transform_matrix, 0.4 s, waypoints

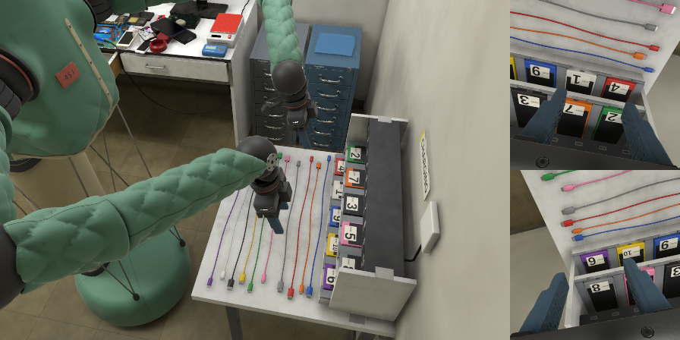R 752 -228 264, 27 1 -96, -2 100 0, 60. L 773 78 241, 30 1 -95, -2 100 0, 60. Base. Camera 842 -772 1080, -17 63 -76, 97 23 -3
right matrix: -0.964 -0.022 0.266 0.752 -0.021 1.000 0.006 -0.228 -0.266 0.000 -0.964 0.264; gripper: 0.060
left matrix: -0.953 -0.022 0.302 0.773 -0.021 1.000 0.006 0.078 -0.302 0.000 -0.953 0.241; gripper: 0.060
base: 0.000 0.000 0.000

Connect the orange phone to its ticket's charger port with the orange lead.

right matrix: -0.951 -0.019 0.308 0.778 -0.017 1.000 0.008 -0.190 -0.308 0.002 -0.951 0.241
left matrix: -0.951 -0.022 0.309 0.773 -0.022 1.000 0.004 0.079 -0.309 -0.003 -0.951 0.241
